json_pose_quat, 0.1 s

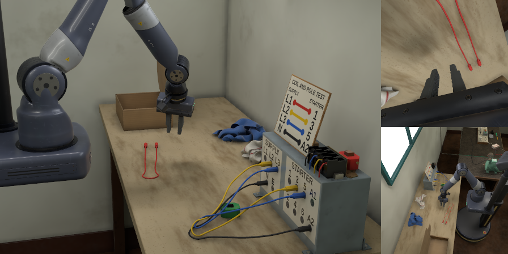R 454 148 116, 3 32 -95, -90 42 11, 25. Base. Camera 93 -1364 643, 25 91 -32, 97 -26 1
{"arm": {"position": [0.454, 0.148, 0.116], "rotation": [0.101, -0.523, 0.836, 0.129], "gripper": 0.025}, "base": [0.000, 0.000, 0.000]}

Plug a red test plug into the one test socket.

{"arm": {"position": [0.441, 0.198, 0.105], "rotation": [0.088, -0.569, 0.806, 0.136]}}
